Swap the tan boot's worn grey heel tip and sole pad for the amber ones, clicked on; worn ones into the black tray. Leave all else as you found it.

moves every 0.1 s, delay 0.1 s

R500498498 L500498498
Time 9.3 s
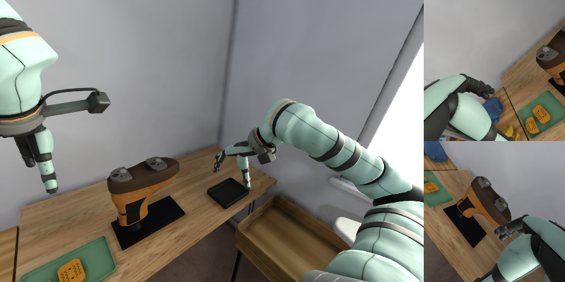C524 R519566345500600500423500564081t513490603i518589604m503590605e602554316 L437545309500600500577500436081t513510603i518411604m503410605e424501225 E450520

B502497499
B507491497
B514482495
B520474492
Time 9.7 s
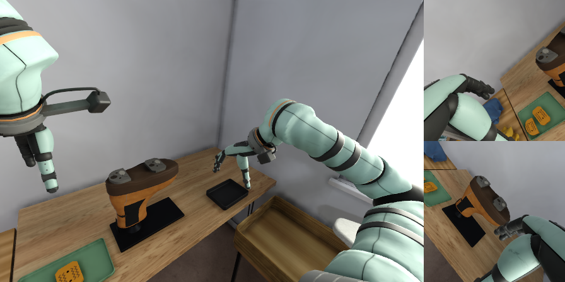C524 R519565345500600500423500564081t513490603i518589604m503590605e602554318 L437544310500600500577500436081t513510603i518411604m503410605e424502226 E450520

B526466490
B531459488
B535454486
B537451485
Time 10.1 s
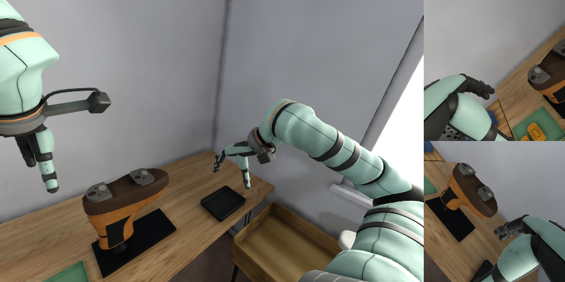C524 R519565345500600500423500564081t513490603i518589604m503590605e602554317 L437544309500600500577500436081t513510603i518411604m503410605e424502226 E450520

B538449485
B538449485
L501498497 B537451485
B535454486
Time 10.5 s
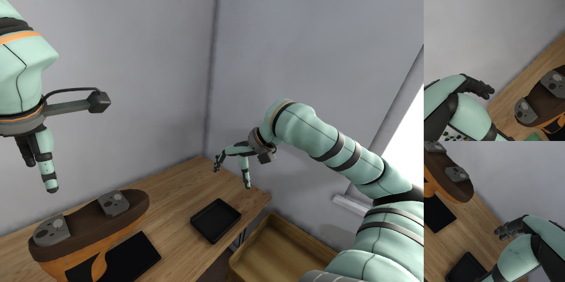C524 R519566345500600500423500564081t513490603i518589604m503590605e602554316 L438545309500600500577500436081t513510603i518411604m503410605e424501225 E450520

B532458488
B527464489
B522472491
B516480494
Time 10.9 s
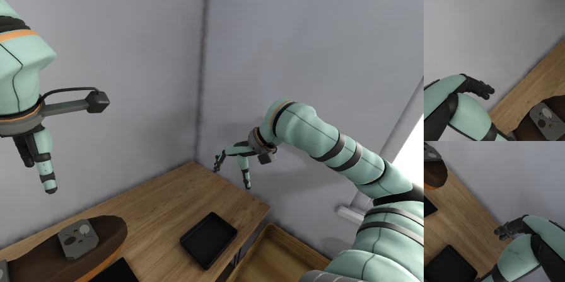C524 R519566344500600499423500564081t513490603i518589604m503590605e602554313 L438545308500600500577500436081t513510603i518411604m503410605e424501221 E450520

B509488497
hold
hold
hold
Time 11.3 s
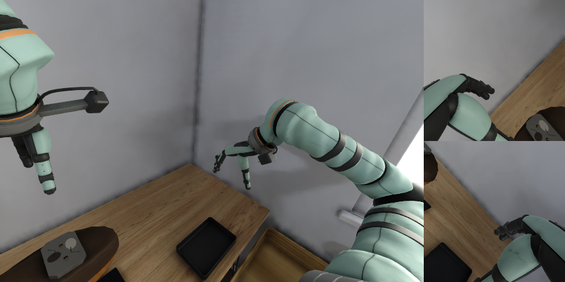C524 R519565344500600500423500564081t513490603i518589604m503590605e602553315 L438544308500600500577500436081t513510603i518411604m503410605e424501223 E450520

hold
hold
hold
hold
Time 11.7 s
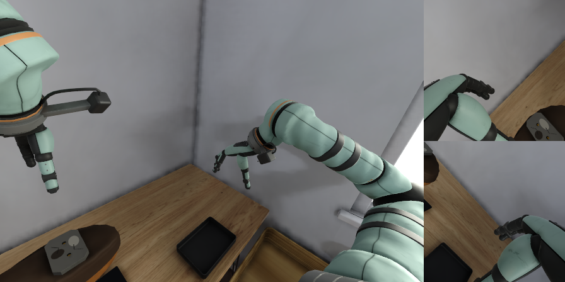C524 R519566345500600500423500564081t513490603i518589604m503590605e602554316 L438545309500600500577500436081t513510603i518411604m503410605e424501225 E450520

hold
hold
hold
E505504
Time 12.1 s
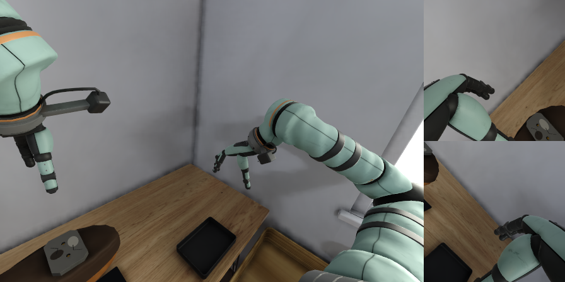C524 R519565345500600500423500564081t513490603i518589604m503590605e602554316 L437544309500600500577500436081t513510603i518411604m503410605e424501225 E450520

E526520
E557545
E589569
E609585
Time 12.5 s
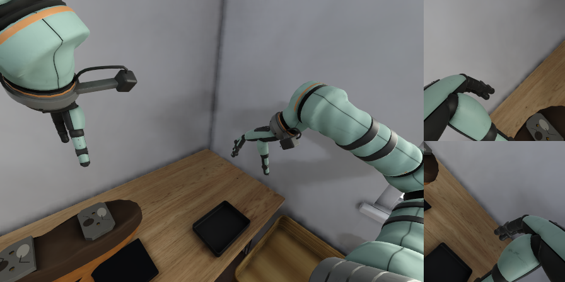C531 R536563341500600500433500575081t513490603i518589604m503590605e613551301 L450542318500600500566500425081t513510603i518411604m503410605e424499237 E458526

E611586
E593573
E561548
hold
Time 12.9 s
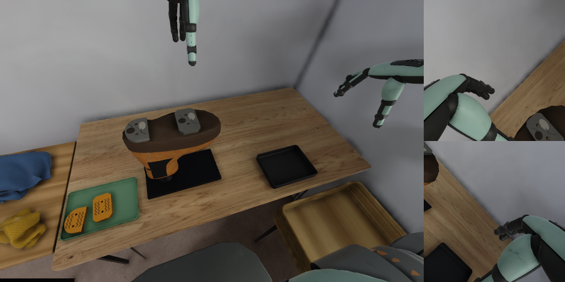C553 R581556318500600500473500596081t513490603i518589604m503590605e634544248 L494535335500600500527500404081t513510603i518411604m503410605e435491273 E484547

hold
hold
hold
hold
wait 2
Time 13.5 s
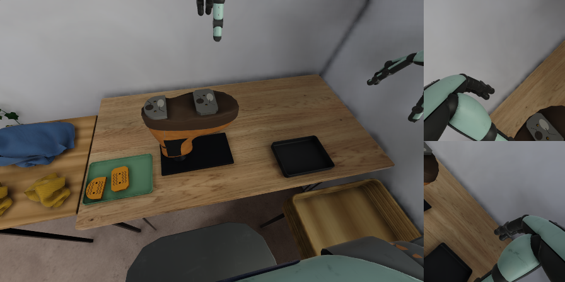C556 R587555313500600500480500598081t513490603i518589604m503590605e635543240 L501534336500600500520500402081t513510603i518411604m503410605e438490279 E488550

L499499498500500499500
L500501497498499496500
L502503495496499492500e494503502
L504504493493498487500e490504502
L505504490490497482500e485506503
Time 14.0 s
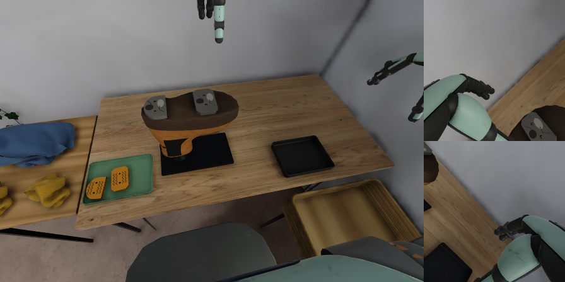C556 R587555313500600500480500598081t513490603i518589604m503590605e634543240 L502535335506600497521496402081t513510603i518411604m503410605e437491279 E488550

L507503487488495477500e480509504
L508499485485493472500e476511504
L509495483481490468500e473513503
L509488482477487464500e469515502
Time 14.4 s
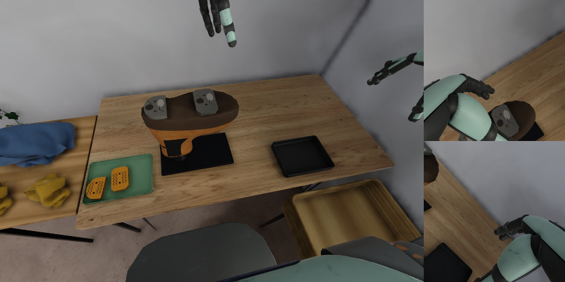C556 R587555313500600500480500598081t513490603i518589604m503590605e635543240 L507536330540589481522470407081t513510603i518411604m503410605e428494280 E488550

L507479483474485460500e466518501
L502470486470482457500e463520498
L495462491465479456500e462522495
L486454497461476454500e461522491
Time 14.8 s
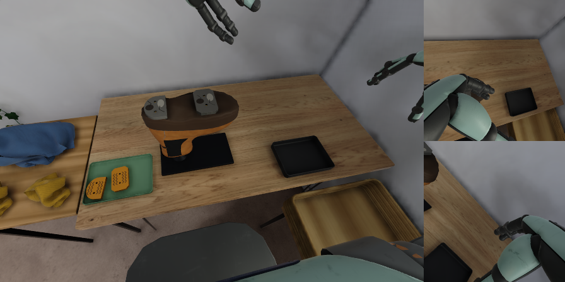C556 R587555313500600500480500598081t513490603i518589604m503590605e635543240 L512526323587539470510427433081t513510603i518411604m503410605e413502280 E488550

L474451505456474453500e460525488
L461452514452474453500e461525484
L448458521449475453500e462526480
L437468526447475452500e464525476
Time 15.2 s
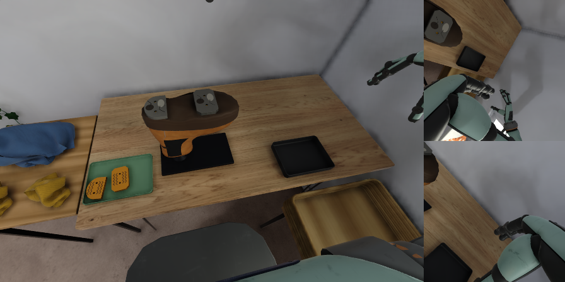C556 R587555313500600500480500598081t513490603i518589604m503590605e635543240 L502503327592463509464408488081t513510603i518411604m503410605e396511274 E488550

L428481529445475452500
L422497528444476453500
L419512523444476453500
L419526515446475454500
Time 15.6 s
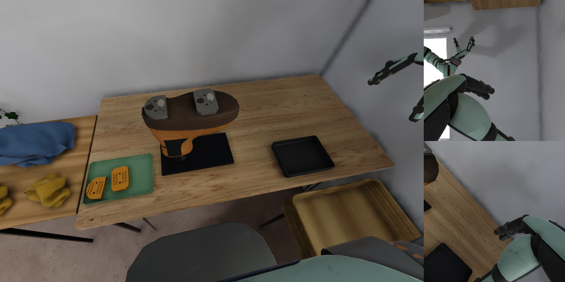C556 R588555313500600500480500598081t513490603i518589604m503590605e635543239 L469495342538452579409464522081t513510603i518411604m503410605e381521261 E488550

L421537506448474455500
L426545495450473456500e484507459
L434549483453472458500e488505460
L444551473457472462500e492501461
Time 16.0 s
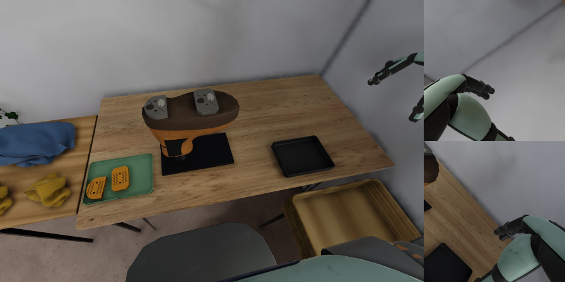C556 R588554313500600500480500598081t513490603i518589604m503590605e635543240 L433513346489520597409537482081t513510603i518411604m503410605e372525244 E488550

L455550465461472467500e496497464
L465548459463473471500e499495467
L473543456467474475500e501495471
L480537456470475480500
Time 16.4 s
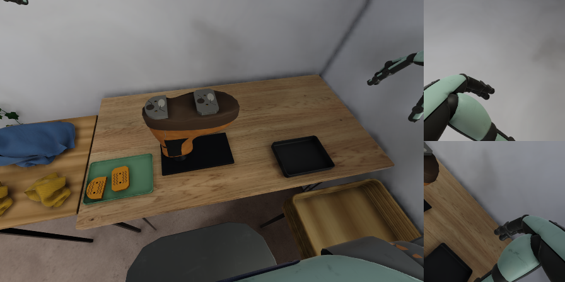C556 R587555314500600500480500598081t513490603i518589604m503590605e635543240 L412538331483579558453545424081t513510603i518411604m503410605e369525227 E488550

L485530458473478484500
L490524462477481487500
L493519467482484491500
L495513473486488494500
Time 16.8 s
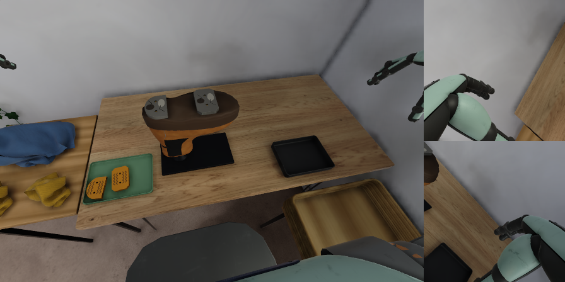C556 R587555314500600500480500598081t513490603i518589604m503590605e635543240 L406553312494598517493517402081t513510603i518411604m503410605e371521216 E488550

L497508480489491495500
L499504488493495497500
L500501494
hold
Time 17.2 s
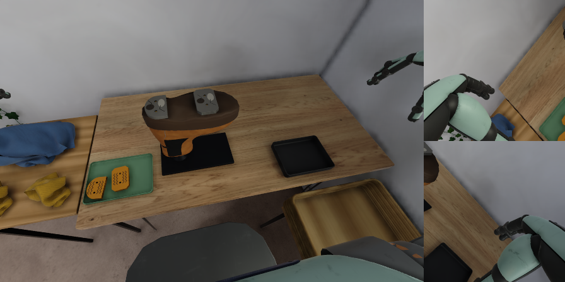C556 R587555314500600500480500598081t513490603i518589604m503590605e635543240 L404558303500600501507501400081t513510603i518411604m503410605e372520213 E488550

hold
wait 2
L500497499
L500496498
hold
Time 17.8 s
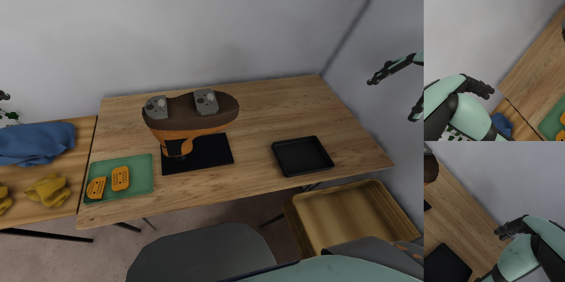C556 R587555314500600500480500598081t513490603i518589604m503590605e635543240 L404558302500600500508500400081t513510603i518411604m503410605e372520213 E488550

hold
Lt500499500i500501500m500502500
Lt500496501i500503501
Lt500499500i500502501m500501500
Lt500499500m500501500
hold
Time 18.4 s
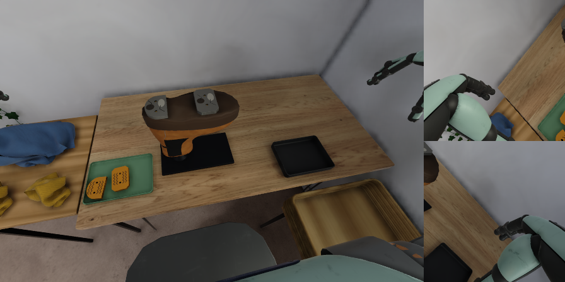C556 R587555314500600500480500598081t513490603i518589604m503590605e635543240 L404558302500600500508500400081t513508604i518413605m503412605e372519212 E488550

hold
Re500502502
Re500511509
Re500518514
Re500521516
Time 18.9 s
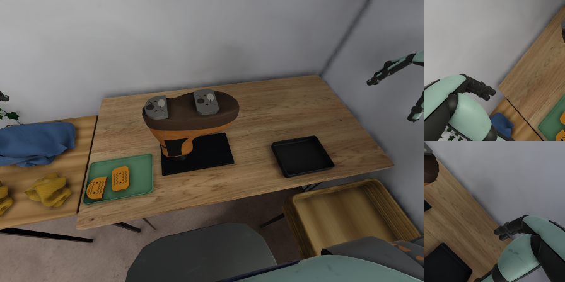C556 R587555314500600500480500598081t513490603i518589604m503590605e635545242 L404558302500600500508500400081t513508604i518414605m503413605e372519213 E488550

Re499521518
Re497521519 Le500500500
Re496520520
Rt500501500i500499500m500499500e496518518
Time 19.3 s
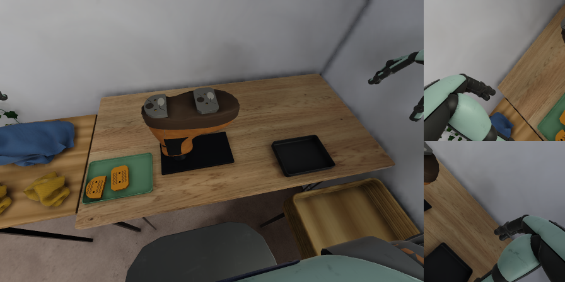C556 R588554313500600500480500598081t513490603i518589604m503590605e635554249 L404557301500600500508500400081t513508604i518414605m503413605e372519212 E488550

R495500499500498500500t500505501i500495501m500495500e496510515 L500504498
R488499501500496500500t500504501i500494501e498502512 L500509499
R475500503500492500500t500506501i500494501m500495500 L500520499
R461501505500487500500t500503501i500499500m500499500 L499533499
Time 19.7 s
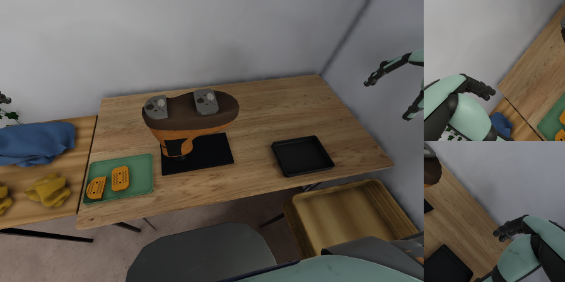C556 R585555314500600500477500597079t513493604i518584605m503586605e633559256 L404560302500600500508500400081t513508604i518414605m503413605e372519212 E488550

R452501507500485500500t500519502i500490502m500495501 L499541499
R448501507500483500500t500502500i500499500m500497500 L499545499
R447501507501482501500t500515501i500490501m500494500e492469526 L500547499
R447501507501482501500t500492499i500505499m500500499e489459523 L500547498500499500500
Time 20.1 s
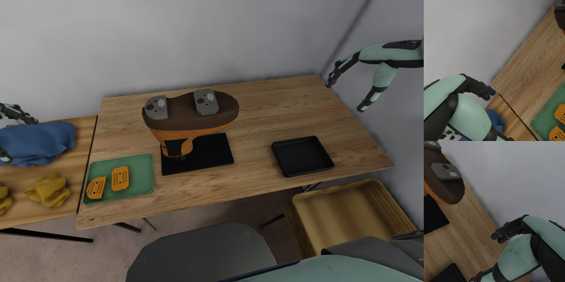C556 R568556317501600499459501591064t513503606i518578607m503582606e631549266 L404575302500600500508500400081t513508604i518414605m503413605e371522214 E488550

R454501506500485501500t500493499i500504499m500501500e489453515 L500540498
R466500504500489502500e489470515 L500529498501500500500
R472500503501490503500e488502528 L501524498
R472500504501490502500e484522542 L501525499
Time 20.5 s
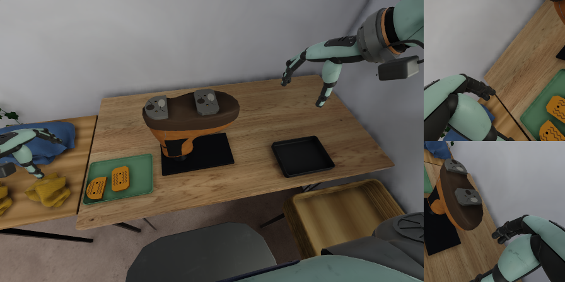C556 R546557320502600499437502578069t513499605i518580606m503581605e627531274 L404596301500600500508500400081t513508604i518414605m503413605e369528218 E488550

R463501507500487501500 L501533500
R452501508500484501500 L501542500
R446502507501483500500 L499547500
R446502506501483500500 L499547499
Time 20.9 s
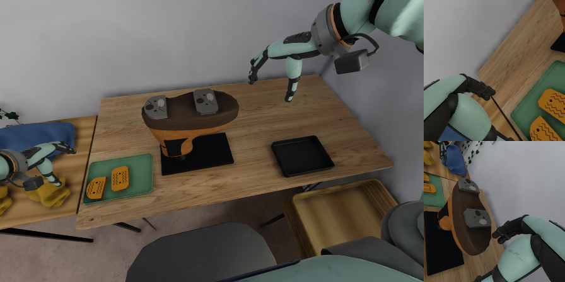C556 R529558323500600499423501564071t513497605i518581605m503581605e614541297 L404612302500600500508500400081t513508604i518414605m503413605e366537223 E488550

R447501506500483501500 L500543497
R449501506500483501500e448518533 L501538497
R450502507501482501500 L501528499
R449502508501482502500 L501517499
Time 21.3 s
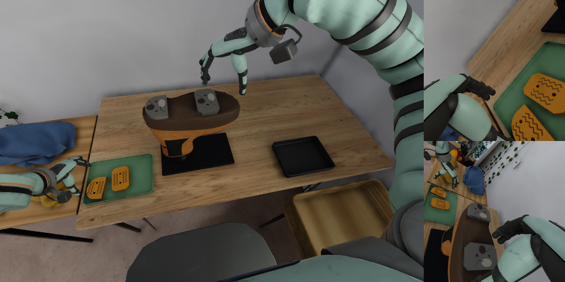C556 R505559327502600499409502541071t513497605i518581605m503581605e593547315 L405632301500600500508500400081t513508604i518414605m503413605e366551226 E488550

R450503508500483502500 L501507499
R451504508500483501500 L501501499
R454506507500482501500
R459508507500482502500e454515502
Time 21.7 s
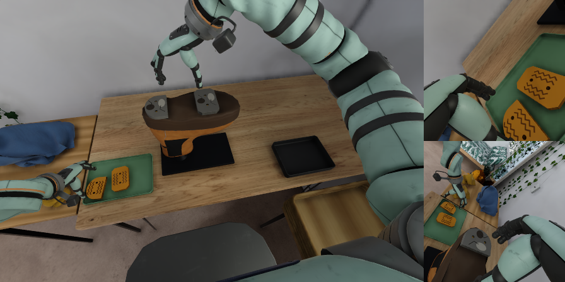C556 R482561330502600500401502515071t513497605i518581605m503581605e569551322 L405637301500600500508500400081t513508604i518414605m503413605e367555227 E488550

R468510506501483502500e461516499
R478513504501484502500
R488512502500488502500
R497508501500493501500
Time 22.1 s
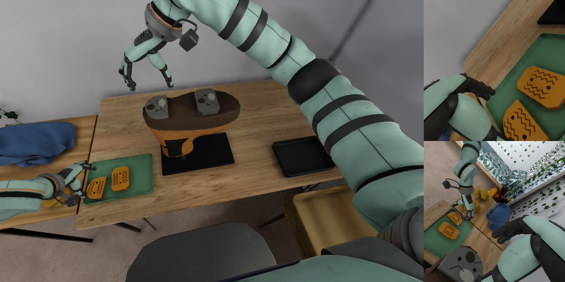C556 R467566333501600500401501487071t513497605i518581605m503581605e552556322 L405637301500600500508500400081t513508604i518414605m503413605e367555227 E488550

R501503500
hold
hold
hold
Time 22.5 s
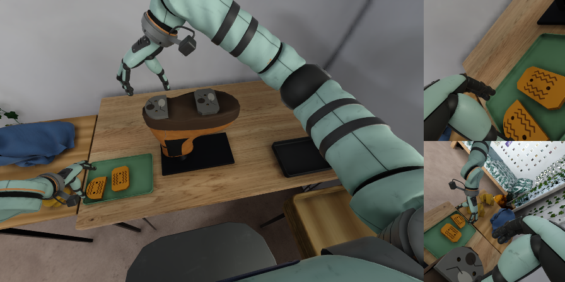C556 R465569333500600500402500481071t513497605i518581605m503581605e550558322 L405637301500600500508500400081t513508604i518414605m503413605e367555227 E488550

hold
R502498500
R503497499500499500500 L502498500
hold
R502498499
hold
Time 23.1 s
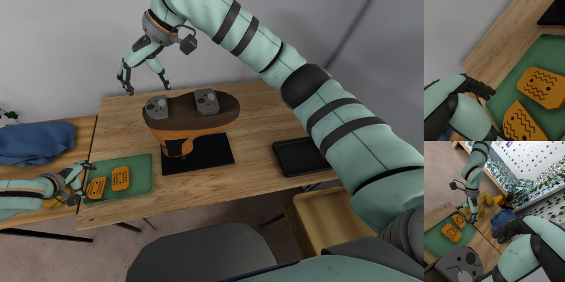C556 R466568333500600500402500480071t513497605i518581605m503581605e550557322 L405637301500600500508500400081t513508604i518414605m503413605e367555227 E488550

hold
R502504499 L501504500
R503511499 L501510501
R503519500500501500500 L502518501500499500500
R503524500 L503523501
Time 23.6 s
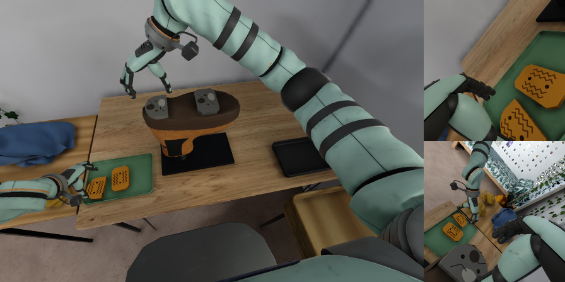C556 R466571333500600500402500480071t513497605i518581605m503581605e551559322 L405639302500600500508500400081t513508604i518414605m503413605e367557228 E488550

R502521499 L502520501
R502515499 L501515500
R501511499 L500510499
R501508499 L501507499
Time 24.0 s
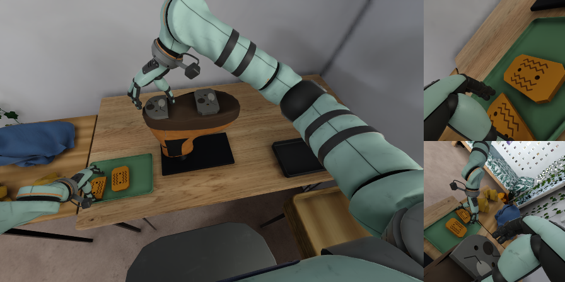C556 R467581333500600500402500481071t513497605i518581605m503581605e552566320 L405649302501600500509500400081t513509603i518414605m503413605e369565229 E488550

hold
R501500499 L500504498t500497501
hold
Lt501496502
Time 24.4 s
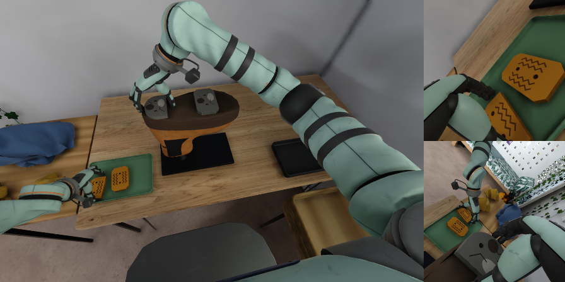C556 R466583334500600500402500481071t513497605i518581605m503581605e552568320 L405650303501600499509499400081t512511603i518414605m503413605e368566229 E488550

Rt500505501i500496501m500498500 Lt501495502
Rt500513501i500491501m500495500 Lt501494502
R500498499t501520501i500487501m500493500
R499499499 Lt501494501
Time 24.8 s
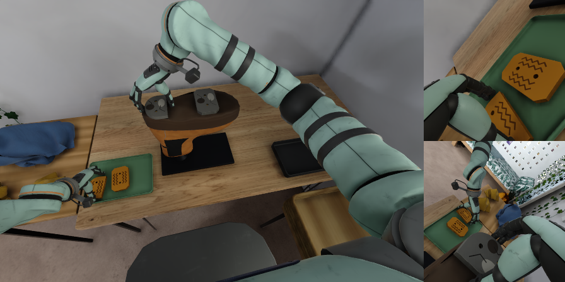C556 R466583333500600500402500481061t513503606i518576606m503578605e552568320 L405650303501600498509498400081t513510603i518414605m503413605e368566230 E488550

Rt501508500i500495500m500497500
Rt500503499i500498499 Lt501493502
Rt500500499i500500499m500499499 Lt501493502
Rt500499500i500501500 Lt501492502
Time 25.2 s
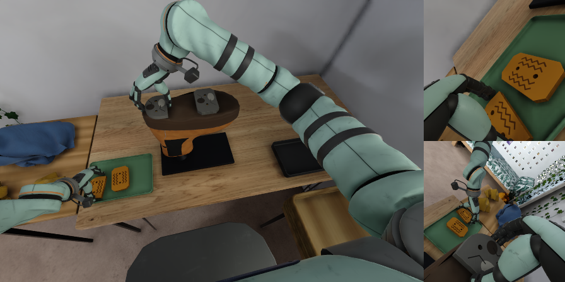C556 R466583334500600500402500481055t513507606i518573606m503576605e552567320 L405650303501600498509498400081t512510603i518414605m503413605e368566230 E488550

R500499500t500497500i500502500m500501500 L500502499
R500498500t500496500i500503500 L500498499
Rt501514499i500491500m500494500 L500497501t501492502
R501498499t502534493i499477497m500486498 L500498505t501494501
Rt505551482i499466492m500481497 L500498505t500497500
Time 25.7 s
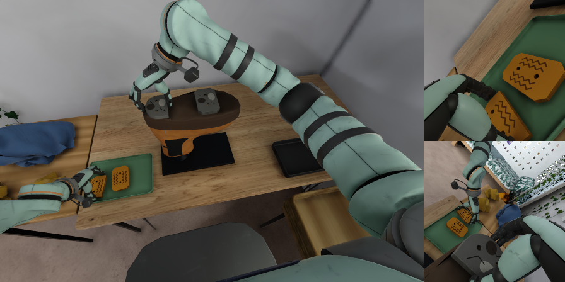C556 R466583334500600500402500481056t513505605i518573606m503575605e552567320 L405649302501600499509499400080t513506604i518414605m503413605e369566229 E488550

Rt505552479i499466490m500484497 L501497501
Rt506552476i499463488m501481495 L501500499t500500499
L501504498t500502500
Rt506552476 L501504499t499504500
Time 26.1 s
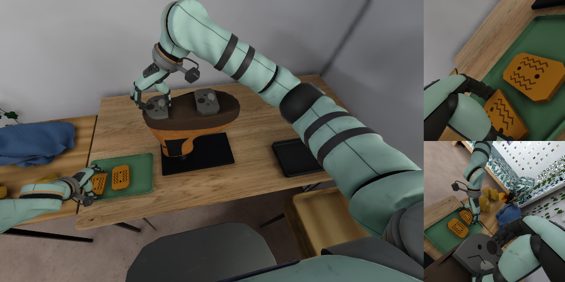C556 R466583333500600500402500481049t512509605i515571605m503571605e552567320 L405650304500600500509500400078t513504604i518413605m503413605e369567230 E488550

hold
Rt506550479i503465490m501483496 Lt500502500
Rt505546483i503468492m501484497 Lt500501500
Rt504540488i501473494m501487498
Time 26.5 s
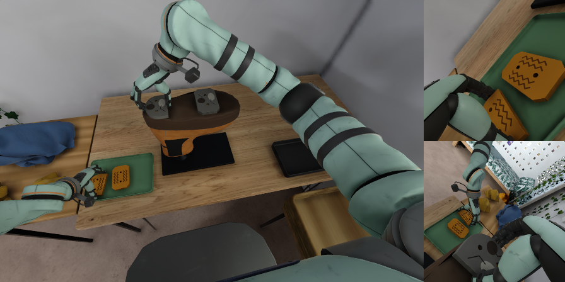C556 R466583334500600500402500481049t512508605i518570606m503570605e552567320 L405651304500600501509501400081t513508604i518414605m503413605e369568230 E488550

Rt502533492i499478496m500490499 L500499498
Rt502530494i499481497m500491499 L500497498
Rt502531493i499480496m500490498 L501496499t500495500i500504500m500507500
Rt503538490i499475495m500488498 Lt500489500i500510500m500512500
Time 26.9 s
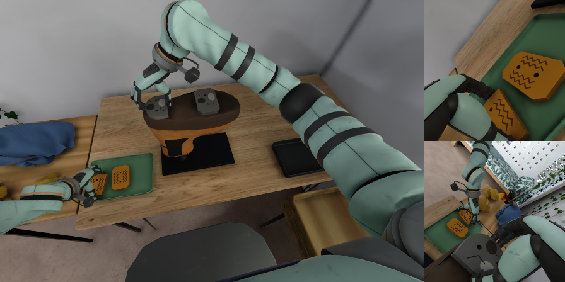C556 R466583333500600500402500481050t513508605i518570606m503571605e552567320 L405650304500600501509501400081t513507604i518414605m503413605e369567229 E488550

Rt505549481i499468491m500484496 L501498499t500488500i500508500m500512500
Rt505552477i499465489m501482495 Lt500496501i500498499m500501500
Rt506555473i499460486m501477494 Lt500487502i500503501m500503500
Rt506555473 Lt500477502i499511503m500507500
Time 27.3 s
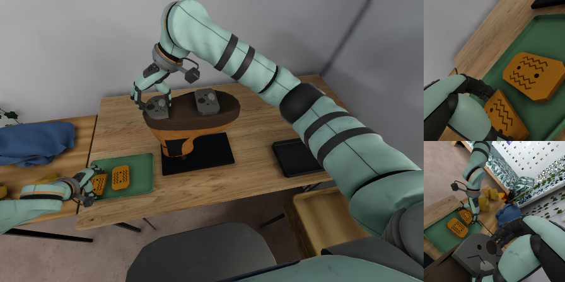C556 R466583333500600500402500481049t513508605i518570605m503570605e552567320 L405650303500600500509500400074t513504604i518417605m503418605e369567229 E488550

Lt500474501i499515503m500510500
Rt505552477i499463488m501479495 Lt500474500i499516502m500512500
Rt504547483i499467491m501482496 Lt500475500
Rt503540488i497472494m501484497
